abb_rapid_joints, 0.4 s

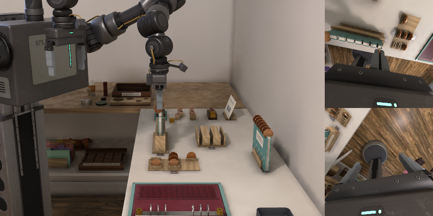R joints 135 28 -90 131 -77 44 -162, 353 -160 342, 0 0 -100, 0 -100 0, 110. L joints 119 18 -117 111 -64 19 -148, 487 142 174, 1 0 -100, 52 -85 0, 3. Torso joints 689. Camera 1223 -1036 570, -50 82 -28, 85 52 0
T_ROB_R: MoveAbsJ [135.2,28.0,-90.0,130.7,-77.4,43.7,-162.1], vmax, fine, tool0;
T_ROB_R: g_MoveTo 110.0;
T_ROB_L: MoveAbsJ [118.8,18.3,-116.7,111.1,-64.4,19.1,-147.6], vmax, fine, tool0;
T_ROB_L: g_MoveTo 3.1;
Set_torso [688.9];

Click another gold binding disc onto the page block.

T_ROB_L: MoveAbsJ [122.6,32.0,-120.2,125.7,-64.9,15.4,-148.6], vmax, fine, tool0;
T_ROB_L: g_MoveTo 0.1;
